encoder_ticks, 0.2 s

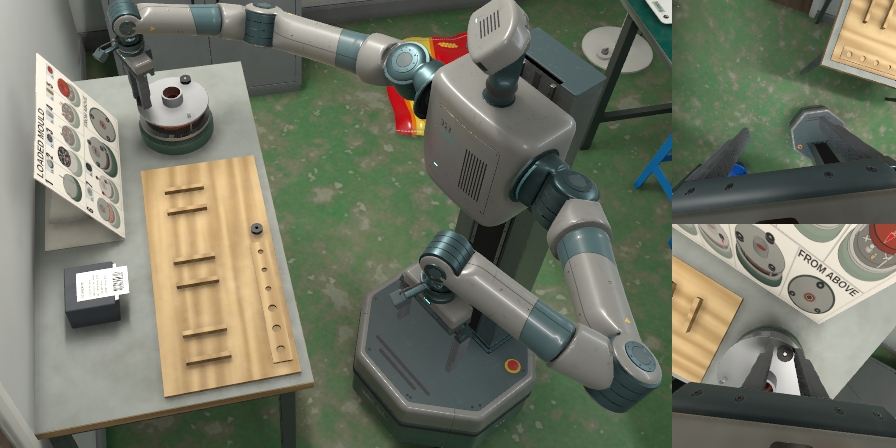R joints 59 71 -38 61 -110 105 164, 528 -763 129, 0 0 -100, -2 -100 0, 39. L joints 105 55 -78 122 -69 106 -110, 470 282 294, 0 0 -100, 0 -100 0, 128. Torso joints 677. Base. Camera 1099 757 1608, -39 -47 -79, -80 60 3
2724,2856,1618,2745,795,3243,3916,39,3244,2677,1165,3432,1262,3256,799,128,677,0,0,2048

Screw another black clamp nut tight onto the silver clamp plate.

2730,2860,1605,2745,804,3237,3725,39,3244,2678,1165,3432,1262,3255,799,128,677,0,0,2048
